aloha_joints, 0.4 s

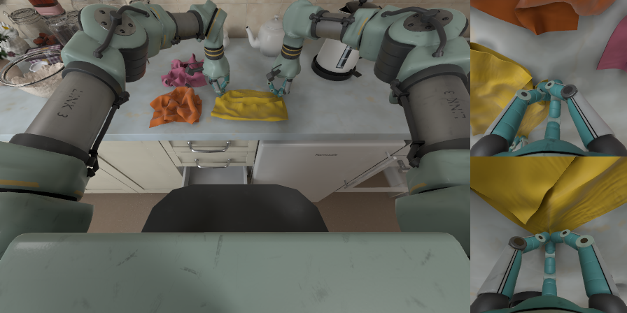R joints 97 19 -113 57 134 -91 47, 640 -173 924, 0 0 -100, 96 26 1, 1, tips 0 -5 145, 8 7 142, -6 7 146. L joints 97 2 -120 45 -90 89 62, 643 63 920, 0 0 -100, 63 78 0, 15, tips 0 -13 138, -18 -8 134, -5 13 137. Torso joints 366. Base. Head 0 60. Camera 93 -1 1384, 50 0 -87, 0 -100 0
[1.690, 0.041, -2.091, 0.782, -1.564, 1.553, 1.083, 0.10, 0.000, -0.013, 0.138, -0.018, -0.008, 0.134, -0.005, 0.013, 0.137, 1.687, 0.324, -1.968, 0.992, 2.332, -1.581, 0.813, 0.01, 0.000, -0.005, 0.145, 0.008, 0.007, 0.142, -0.006, 0.007, 0.146, 0.366, 0.000, 0.000, 0.000, -0.002, 1.046]

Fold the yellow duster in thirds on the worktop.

[1.689, 0.039, -2.091, 0.777, -1.564, 1.555, 1.079, 0.32, 0.000, -0.029, 0.124, -0.031, 0.018, 0.113, 0.024, 0.014, 0.115, 1.680, 0.322, -1.969, 0.987, 2.330, -1.577, 0.809, 0.28, 0.000, 0.025, 0.121, -0.021, -0.012, 0.114, 0.030, -0.017, 0.107, 0.366, 0.000, 0.000, 0.000, -0.002, 1.046]
